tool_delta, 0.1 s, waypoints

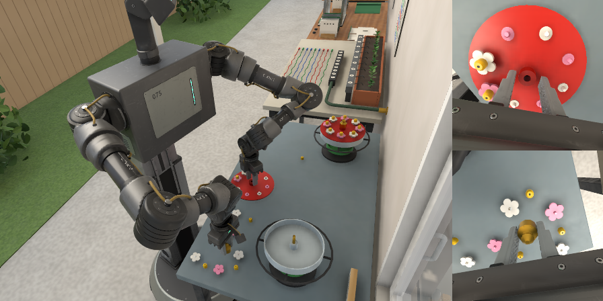R -90 930 637, 0 100 0, -58 0 -82, 29. L 18 974 1004, 0 100 1, 52 1 -85, 37. Base. Camera 1805, -6 62 78, 100 10 0

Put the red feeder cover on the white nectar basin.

R500500499501501500471 L500500512500500500500 B500500500
